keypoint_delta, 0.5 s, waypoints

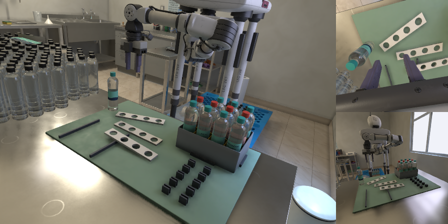R -128 263 964, 1 100 -1, 83 -1 -55, 47. Base. Camera 513, 5 43 90, 99 -11 0

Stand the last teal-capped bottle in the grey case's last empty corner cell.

R401519556498499502498501502 B500500500
